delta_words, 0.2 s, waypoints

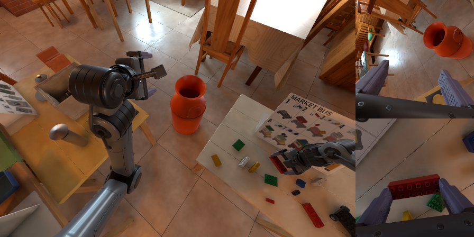R 546 739 99, 0 100 0, 40 0 -92, 89. L -91 318 314, 23 61 76, 5 77 -64, 94. Base. Camera 799, 0 90 44, 100 0 0

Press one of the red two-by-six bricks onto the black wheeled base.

R right 38 up 6 near 36 tipaway 0 close 10 L right 0 tipaway 0 B500500500
